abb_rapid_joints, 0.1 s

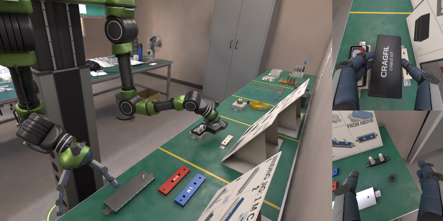R joints 16 -23 140 43 -73 75, 469 -254 151, 74 -20 -65, -26 -97 0, 126, tips 0 -75 146, 12 74 147, -12 74 147. L joints 15 0 111 -19 -58 143, 524 467 88, 6 70 -71, 99 -11 -2, 54, tips 0 36 145, 12 -36 147, -12 -35 147. Torso joints 591. Base. Camera 853 -443 596, -54 73 -43, 79 61 5
T_ROB_R: MoveAbsJ [15.8,-22.6,139.8,43.0,-73.4,74.5], vmax, fine, tool0;
T_ROB_R: g_MoveTo 126.1;
T_ROB_R: Set_thumb [0.0,-74.9,145.6];
T_ROB_R: Set_index [11.5,73.7,146.7];
T_ROB_R: Set_middle [-11.5,73.7,146.7];
T_ROB_L: MoveAbsJ [15.1,0.0,111.4,-18.7,-58.0,143.0], vmax, fine, tool0;
T_ROB_L: g_MoveTo 54.0;
T_ROB_L: Set_thumb [0.0,35.6,144.9];
T_ROB_L: Set_index [11.5,-35.6,146.6];
T_ROB_L: Set_middle [-11.5,-35.3,146.6];
Set_torso [590.9];
Set_base [0.0,0.0,0.0];

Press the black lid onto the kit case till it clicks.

T_ROB_R: Set_thumb [0.0,-74.8,145.6];
T_ROB_R: Set_index [11.5,73.6,146.8];
T_ROB_R: Set_middle [-11.5,73.6,146.8];
T_ROB_L: MoveAbsJ [11.4,-3.8,116.6,-11.1,-57.5,134.2], vmax, fine, tool0;
T_ROB_L: g_MoveTo 39.0;
T_ROB_L: Set_thumb [0.0,15.5,140.2];
T_ROB_L: Set_index [11.5,-18.7,143.6];
T_ROB_L: Set_middle [-11.5,-18.2,143.5];
Set_base [0.0,0.1,0.0];
